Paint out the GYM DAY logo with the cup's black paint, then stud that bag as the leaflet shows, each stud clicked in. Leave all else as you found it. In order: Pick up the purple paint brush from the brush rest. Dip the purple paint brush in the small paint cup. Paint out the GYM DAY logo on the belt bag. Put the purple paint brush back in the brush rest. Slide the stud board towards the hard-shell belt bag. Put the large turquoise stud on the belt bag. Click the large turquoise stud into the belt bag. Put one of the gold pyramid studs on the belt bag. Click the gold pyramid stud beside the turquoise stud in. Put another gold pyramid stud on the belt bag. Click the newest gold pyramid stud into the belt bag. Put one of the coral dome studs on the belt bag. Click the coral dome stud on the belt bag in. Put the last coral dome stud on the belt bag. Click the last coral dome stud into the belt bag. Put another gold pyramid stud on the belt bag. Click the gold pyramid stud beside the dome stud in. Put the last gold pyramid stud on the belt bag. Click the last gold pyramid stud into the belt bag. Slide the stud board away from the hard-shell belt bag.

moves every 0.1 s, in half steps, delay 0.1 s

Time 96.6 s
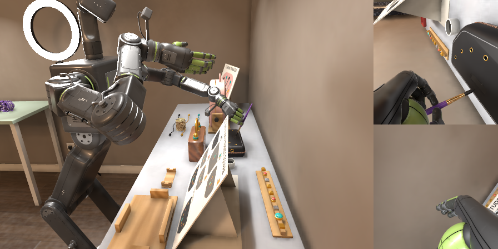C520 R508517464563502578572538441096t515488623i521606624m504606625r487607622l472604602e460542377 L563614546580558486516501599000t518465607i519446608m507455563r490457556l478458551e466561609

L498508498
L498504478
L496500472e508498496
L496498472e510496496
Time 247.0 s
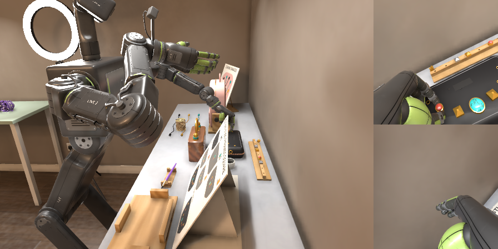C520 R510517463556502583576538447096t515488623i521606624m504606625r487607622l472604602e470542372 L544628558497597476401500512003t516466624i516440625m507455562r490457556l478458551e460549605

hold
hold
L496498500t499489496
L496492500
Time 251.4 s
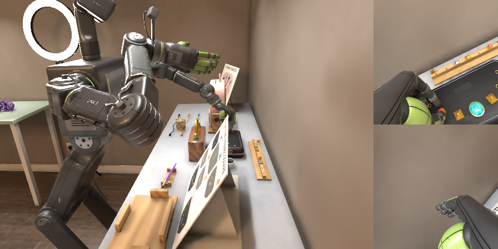C520 R510517463556502583576538447096t515488623i521606624m504606625r487607622l472604602e470542372 L545624558497597476401500512000t515465624i516443626m506457574r490460566l479461560e459548605

Lt500496500i501505500
Lt499496500i500505500
Lt500496500
Lt500497499i500505499
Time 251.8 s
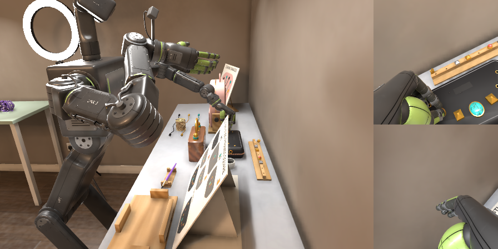C520 R510517463556502583576538447096t515488623i521606624m504606625r487607622l472604602e470542372 L545624558497597476401500512000t515461624i517447626m506457574r490460566l479461560e459548605

Lt502484494i503517493m500500498r500500498l500499498
Lt501490497i502509497m500500497r500500497l501499497
L498498498t500495499i500504499m500500497r500500497
Lm500500497r500500497l501500498
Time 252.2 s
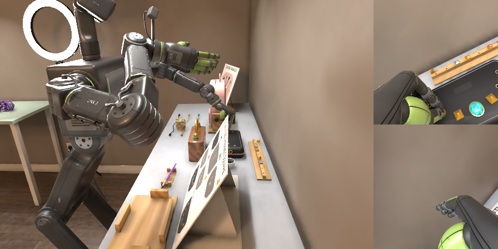C520 R510517463556502583576538447096t515488623i521606624m504606625r487607622l472604602e470542372 L545624558497597476401500512000t515459624i518449625m506457572r490460564l479461558e459548605

Lt500496499i500504499m500500497r500500497l500500498
L498502498t501496498i501502499r500499498
L498510498i501503499m500499500r500499500
L498516500t501495498
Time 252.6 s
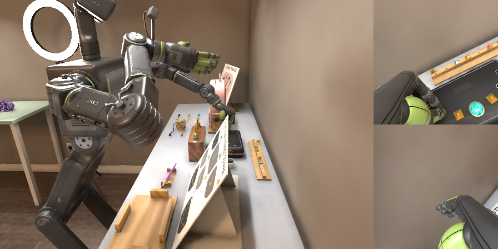C520 R510517463556502583576538447096t515488623i521606624m504606625r487607622l472604602e470542372 L545625558497597476401500512000t515460624i517448626m506457568r490459561l479460555e459549605

L496518500t501490497i502510497
L496524500t500492498i501509497
L498530500m500501501l500500501
L496532500t500490498i500509497
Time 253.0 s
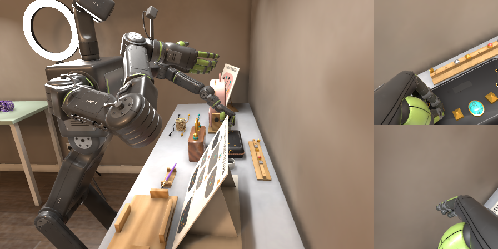C520 R509517463556502583576538448096t515488623i521606624m504606625r487607622l472604602e470542372 L545626558498597475401501512000t516460624i518450625m506456569r490459562l479460555e460550605

Lt500491498
Lr500501501
Lt501491497
hold
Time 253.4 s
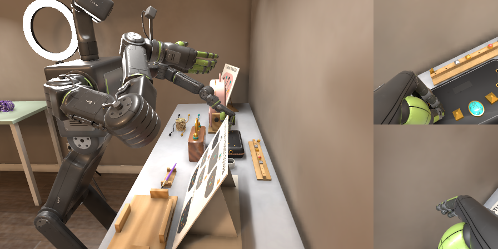C520 R509517463556502583576538448096t515488623i521606624m504606625r487607622l472604602e470542372 L545626557498597475401502512000t515460625i517450625m506457570r490459562l478460556e460550605

L496524500t500493498i501507498m500500501l501500501
L496506500t500502499i500497500m500500502r500500502
L496488500t500512500i498484501m500500503l500500502
L498472496t500515500i498481501m500500503r500500502
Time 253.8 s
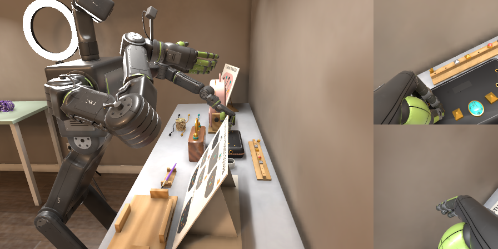C520 R510517463556502583576538447096t515488623i521606624m504606625r487607622l472604602e470542372 L545626557497597476401500512000t515461624i517447626m506457572r490460564l479460557e459549605

L506466482t500513501i499486500r500500502l500500502
L517476458496500500500t500506500i500495499e530496486
L531488436494502500500
L541496419494502500500
